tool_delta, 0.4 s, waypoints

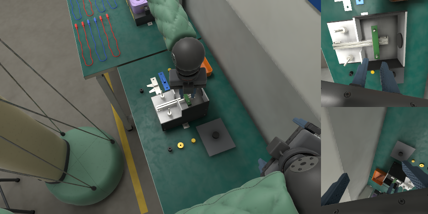R 223 507 160, 18 80 57, -58 56 -60, 110. L 29 673 399, 0 100 0, 100 0 0, 26. Base. Camera 836, -8 88 46, 100 10 0

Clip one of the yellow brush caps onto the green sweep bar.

R501501500 L435511516500500579500 B500500500
